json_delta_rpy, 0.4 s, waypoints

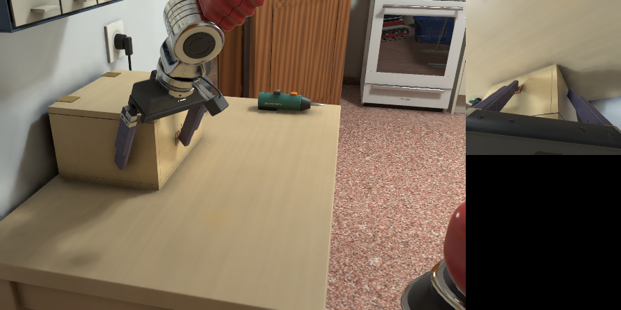R 576 452 62, 50 7 -87, -18 98 -3, 128. Camera -163 745 421, 77 -48 -43, -53 -85 0

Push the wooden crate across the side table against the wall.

{"arm": {"position": {"x": 32.5, "y": 2.1, "z": -0.3}, "rotation": {"roll": 0.1, "pitch": -0.5, "yaw": 0.0}}}
